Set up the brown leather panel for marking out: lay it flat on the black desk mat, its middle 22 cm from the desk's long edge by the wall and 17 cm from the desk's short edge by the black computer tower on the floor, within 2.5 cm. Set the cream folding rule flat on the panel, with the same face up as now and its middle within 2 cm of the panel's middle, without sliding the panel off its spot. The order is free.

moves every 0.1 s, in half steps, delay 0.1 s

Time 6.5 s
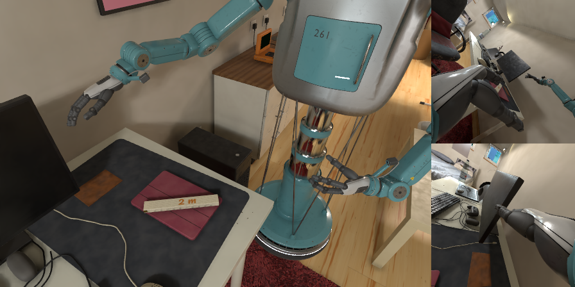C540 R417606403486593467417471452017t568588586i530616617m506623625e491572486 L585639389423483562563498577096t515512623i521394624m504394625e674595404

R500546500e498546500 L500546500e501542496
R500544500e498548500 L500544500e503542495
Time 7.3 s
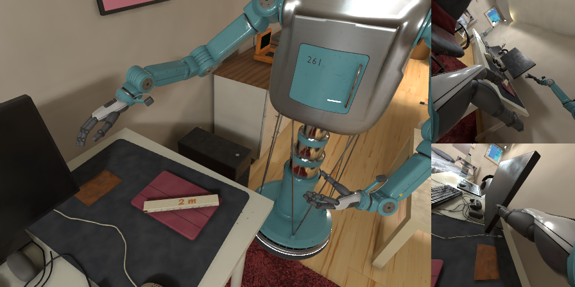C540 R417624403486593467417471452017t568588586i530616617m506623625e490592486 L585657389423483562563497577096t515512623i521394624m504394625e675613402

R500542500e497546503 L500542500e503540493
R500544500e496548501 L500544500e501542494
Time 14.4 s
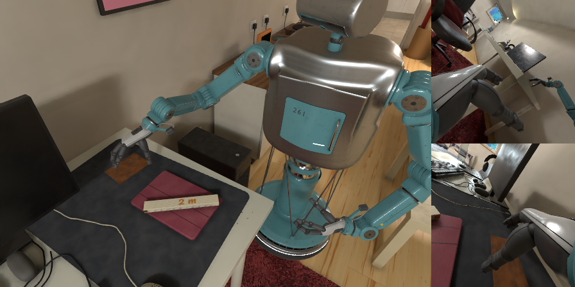C540 R428656414486595471413474458096t518488623i521606624m504607626e493637498 L585694389424483562563498577096t515512623i521394624m504394625e677649395

hold
hold
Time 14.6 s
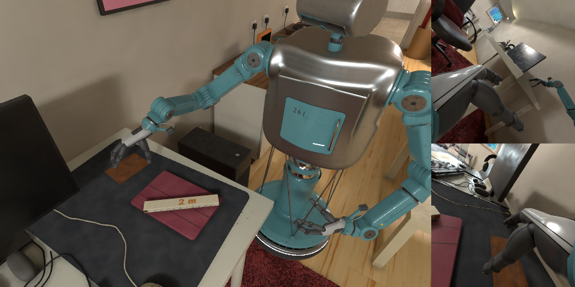C540 R428656413486595471413474458096t515488623i521606624m504607626e493637498 L585694389424483562563498577096t515512623i521394624m504394625e677649395

R505498495502496500500t500510502i500493502m500496500
R512496491504490501500t500516502i500487502m500490500
R521492483507484505500t500517502i500486501m500489500
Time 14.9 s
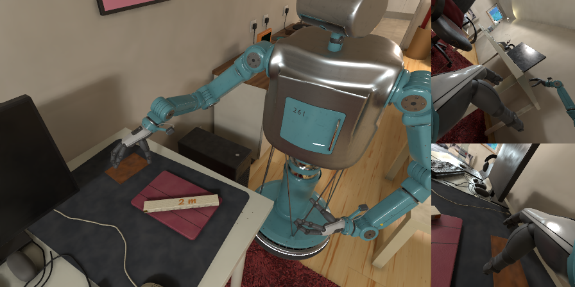C540 R428656413486595471413474457096t515490623i521604625m504606626e492636498 L585694389424483562563498577096t515512623i521394624m504394625e677649395

R530492477510476506500t500512500i500490499m500489499
R536490470512470508500t500504500i500492499m500489500
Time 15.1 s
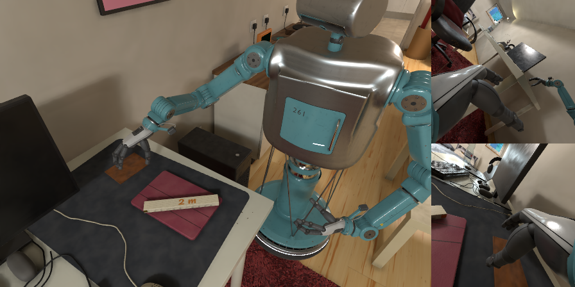C540 R430655412486595473416474452078t515502625i521593626m504598626e491635498 L585694389424483562563498577096t515512623i521394624m504394625e677649395

R542488466512468510500t500504500i500497500m500489500
R546486466512466510500t500503500i500496500m500495500
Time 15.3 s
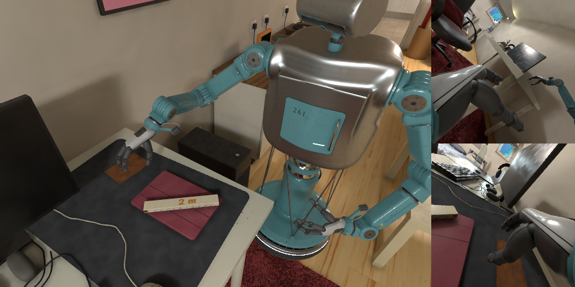C540 R434654409486596476423474442067t515507625i521588625m504591625e490634498 L585694389424483562563498577096t515512623i521394624m504394625e677649395

R544488466514464509500t500499500i500499500m500501500
R544490466514464509500t501507500i500494500m500499500
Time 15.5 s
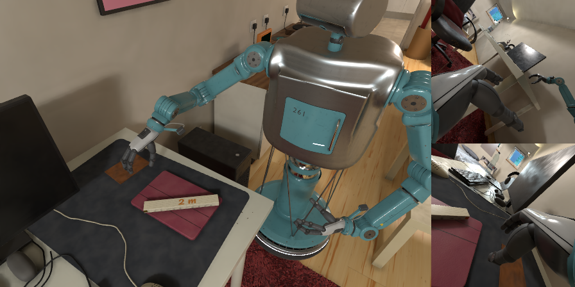C540 R439653405485597478431474432062t515509625i521586625m504585625e488632498 L585694389424483562563498577096t515512623i521394624m504394625e677649395

R546494466514466509500t500501500i500498500m500497500
R548496465514466509500t500505500i500496500m500497500
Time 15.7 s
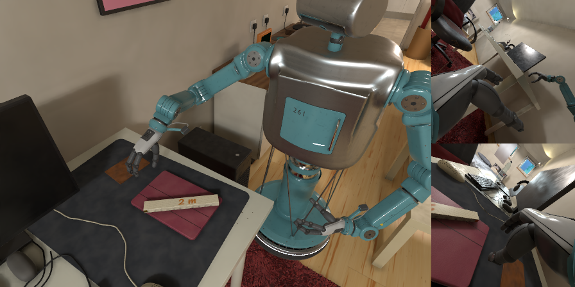C540 R443652402484597482442476422061t515509625i521584625m504587625e486630497 L585694389424483562563498577096t515512623i521394624m504394625e677649395

R546494466515466511500t500498500i500501500
R546496466514464509500
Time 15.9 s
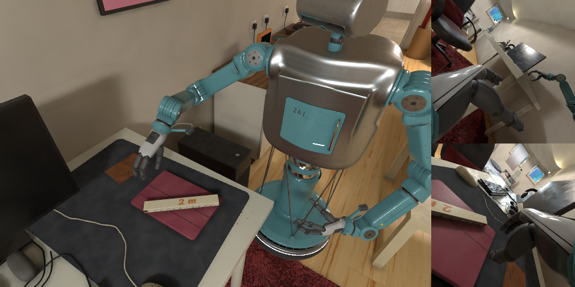C540 R448651398483597485453478415056t515512625i521582625m504584625e484629495 L585694389424483562563498577096t515512623i521394624m504394625e677649395

R546498466514464509500
R545500464514466509500
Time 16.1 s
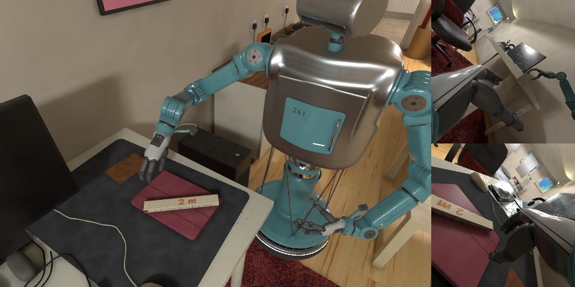C540 R453651395480597488465482408057t515511625i521582625m504584625e482628492 L585694389424483562563498577096t515512623i521394624m504394625e677649395

R545502464514466509500
R548504465514466509500
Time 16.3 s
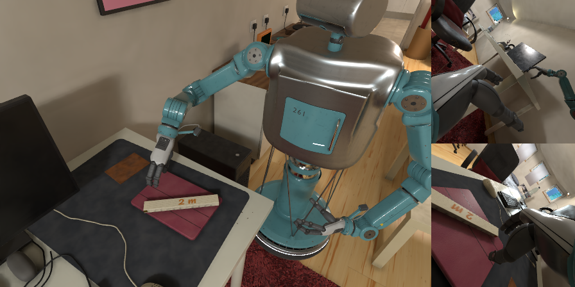C540 R458651391478597490478485404058t515510625i521583625m504584625e481627488 L585694389424483562563498577096t515512623i521394624m504394625e677649395

R546506466514466509500
R542504468512468508500
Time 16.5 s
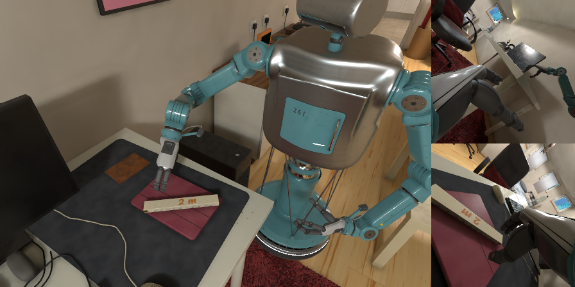C540 R463651388476597493490490401058t515510625i521583625m504584625e480627484 L585694389424483562563498577096t515512623i521394624m504394625e677649395

R535504474510472506500
R525504482507482505500
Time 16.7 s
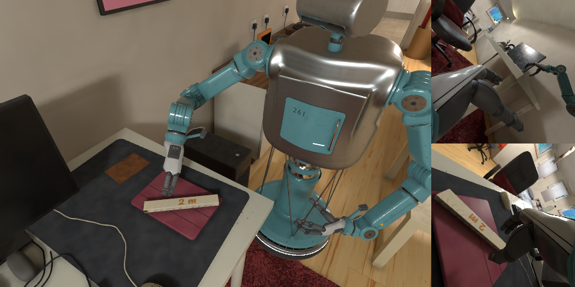C540 R467652384473596494502495400058t515510625i521583625m504584625e480627479 L585694389424483562563498577096t515512623i521394624m504394625e677649395

R516502488505488503500
R509500494502494502500
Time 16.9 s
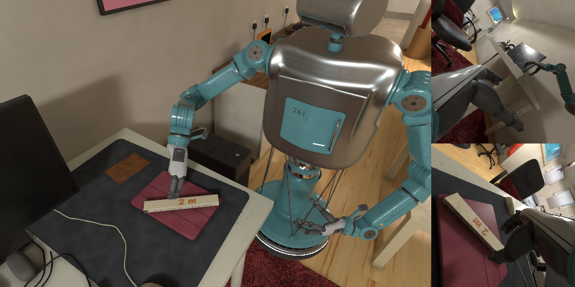C540 R470652382472596495510498401058t515510625i521583625m504584625e480627477 L585694389424483562563498577096t515512623i521394624m504394625e677649395

R503500497
R502500498500500500500
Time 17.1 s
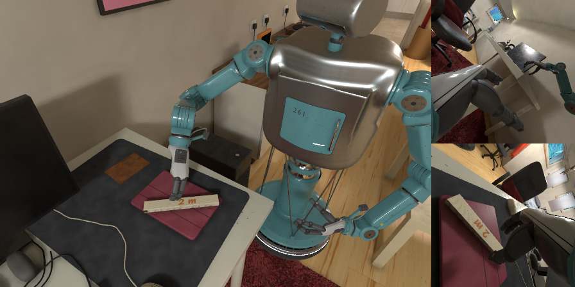C540 R471652381471596495513499401058t515510625i521583625m504584625e480627476 L585694389424483562563498577096t515512623i521394624m504394625e677649395

hold
hold
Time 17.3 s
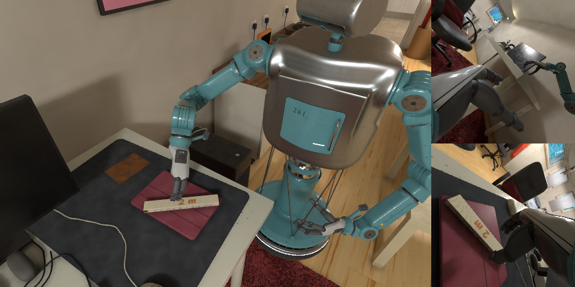C540 R471652381471596495513499401058t515510625i521583625m504584625e480627475 L585694389424483562563498577096t515512623i521394624m504394625e677649395

hold
R503508497
R509518492
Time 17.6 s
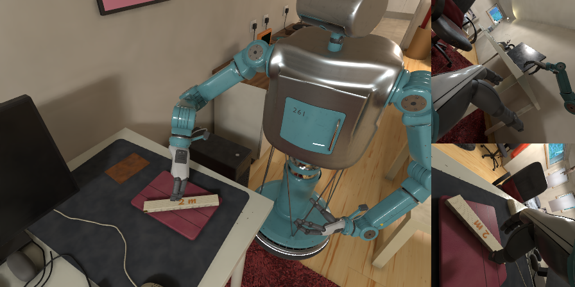C540 R471652381471596495513499401058t515510625i521583625m504584625e480627475 L585694389424483562563498577096t515512623i521394624m504394625e677649395

R516532488
R519540486
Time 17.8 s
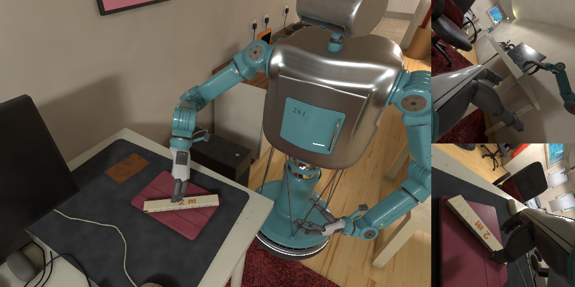C540 R472654380471596495513499401058t515510625i521583625m504584625e480628475 L585694389424483562563498577096t515512623i521394624m504394625e677649395

R516544488
R510540492
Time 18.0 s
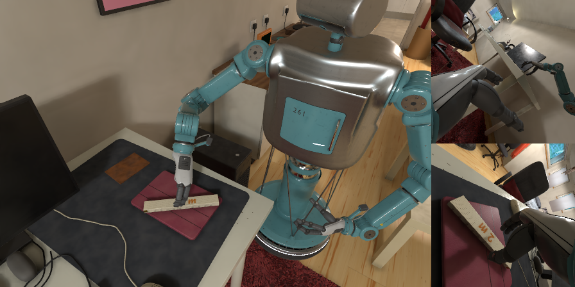C540 R474658379471596496513499401058t515510625i521583625m504584625e482630474 L585694389424483562563498577096t515512623i521394624m504394625e677649395

R503534497
R502526498
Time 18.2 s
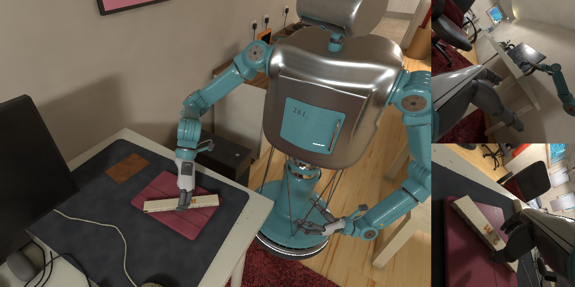C540 R475662378471596496513499401058t515510625i521583625m504584625e483631474 L585694389424483562563498577096t515512623i521394624m504394625e677649395

R500514500
R500504500
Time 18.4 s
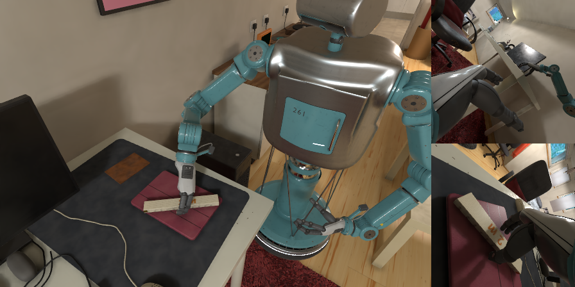C540 R475665378471596496513499401058t515510625i521583625m504584625e484632474 L585694389424483562563498577096t515512623i521394624m504394625e677649395

Ri501501500
hold
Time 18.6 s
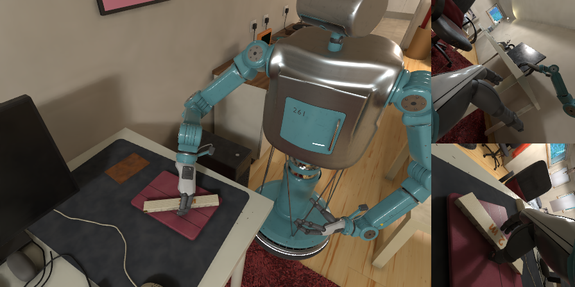C540 R475666378471596495513499401058t515510625i521583625m504584625e484633474 L585694389424483562563498577096t515512623i521394624m504394625e677649395

hold
Rt500504500i500494500m500494500
Rt500510500i500489500m500489500
Rt500511500i500488500m500488500
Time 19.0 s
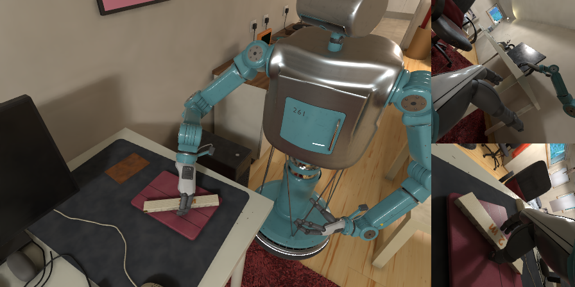C540 R475666378471596495513499401057t515511625i521582625m504582625e484633474 L585694389424483562563498577096t515512623i521394624m504394625e677649395

Rt500511500i500488500m500488500
Rt500511500i500489500m500495500
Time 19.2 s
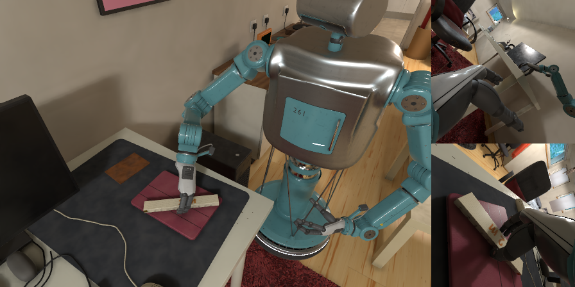C540 R475666378471596495513498401041t515518625i521575625m504574625e484633474 L585694389424483562563498577096t515512623i521394624m504394625e677649395

Rt500504500i501494500m500494500
Rt500501499i501499499m500498499
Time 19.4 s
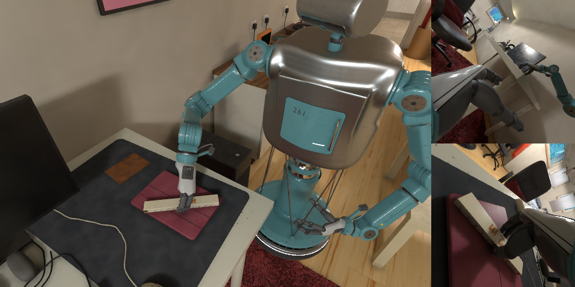C540 R475665378471596495513498401032t515523625i521569626m504569626e484633474 L585694389424483562563498577096t515512623i521394624m504394625e677649395

Rt500507498i500495499m500496499
Rt501514496i500492498m500495498
